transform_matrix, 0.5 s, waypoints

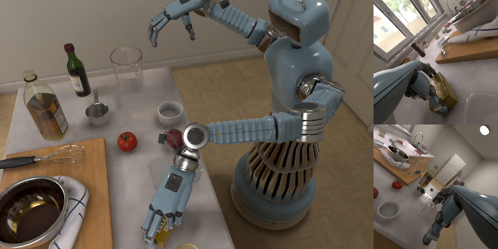R 560 -71 243, 0 -1 -100, 100 0 0, 108, tips 16 23 126, 25 155 127, 7 155 127, -11 156 122, -28 156 103. L 713 464 38, 0 0 -100, -65 -76 0, 96, tips 16 -36 129, 25 -148 128, 7 -148 128, -9 -62 64, -21 -61 56. Camera 737 826 778, -17 -67 -72, -97 24 0
right matrix: -0.001 1.000 -0.004 0.560 1.000 0.001 -0.006 -0.071 -0.006 -0.004 -1.000 0.243; gripper: 0.108; thumb: 0.016 0.023 0.126; index: 0.025 0.155 0.127; middle: 0.007 0.155 0.127; ring: -0.011 0.156 0.122; little: -0.028 0.156 0.103
left matrix: 0.761 -0.649 -0.001 0.713 -0.649 -0.761 0.001 0.464 -0.001 0.000 -1.000 0.038; gripper: 0.096; thumb: 0.016 -0.036 0.129; index: 0.025 -0.148 0.128; middle: 0.007 -0.148 0.128; ring: -0.009 -0.062 0.064; little: -0.021 -0.061 0.056

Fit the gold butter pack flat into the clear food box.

right matrix: 0.000 1.000 -0.004 0.560 1.000 0.000 -0.006 -0.071 -0.006 -0.004 -1.000 0.243
left matrix: 0.696 -0.718 0.001 0.711 -0.718 -0.696 -0.002 0.460 0.002 0.001 -1.000 0.078; gripper: 0.082; thumb: 0.016 -0.042 0.130; index: 0.025 -0.143 0.130; middle: 0.007 -0.143 0.128; ring: -0.010 -0.062 0.059; little: -0.021 -0.061 0.052
